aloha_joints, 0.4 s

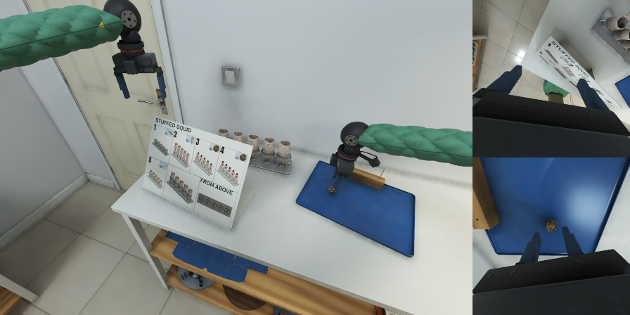R joints 92 63 -108 110 85 -74 -23, 711 -384 68, 0 0 -100, -94 34 1, 43. L joints 105 51 -93 97 -80 97 -133, 806 298 375, 0 0 -100, 0 -100 0, 110. Torso joints 734. Base. Camera 150 -1 643, 77 0 -63, 0 -100 0
[1.837, 0.881, -1.625, 1.698, -1.389, 1.695, -2.319, 1.00, 1.602, 1.103, -1.883, 1.911, 1.486, -1.294, -0.403, 0.39, 0.734, 0.000, 0.000, 0.000]

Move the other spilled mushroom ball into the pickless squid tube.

[1.837, 0.881, -1.625, 1.697, -1.389, 1.695, -2.319, 1.00, 1.554, 1.090, -1.890, 1.893, 1.447, -1.253, -0.397, 0.35, 0.734, 0.000, 0.000, 0.000]
